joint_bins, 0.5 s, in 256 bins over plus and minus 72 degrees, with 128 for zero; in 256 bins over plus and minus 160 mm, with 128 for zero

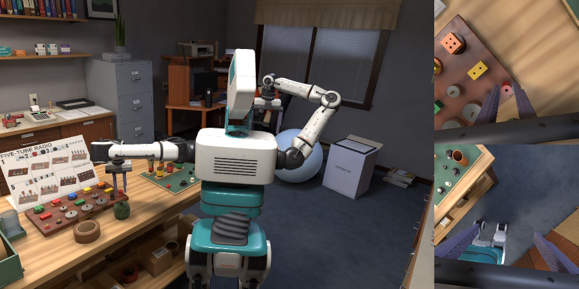R joints 148 36 -108 102 -42 98 -117, 341 -150 406, 0 0 -100, 0 -100 0, 128. L joints 78 115 -96 109 -91 73 -165, 219 583 59, 0 0 -100, 37 -93 0, 32. Torso joints 382. Base. Camera -1086 44 884, 93 3 -37, 5 -100 5

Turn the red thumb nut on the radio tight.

128 128 128 128 128 128 128 255 130 128 127 128 127 129 221 64 129 128 128 128
